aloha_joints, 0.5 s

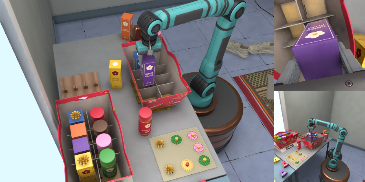R joints 2 -9 92 0 98 109, 546 -16 248, 0 -1 -100, 94 -35 0, 61. Base. Camera 1160 734 1188, -38 -51 -77, -81 59 1
[0.030, -0.166, 1.602, -0.005, 1.705, 1.896, 0.55, 0.000, 0.000, 0.000]

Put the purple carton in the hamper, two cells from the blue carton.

[0.031, -0.185, 1.759, -0.005, 1.567, 1.897, 0.51, 0.000, 0.000, 0.000]
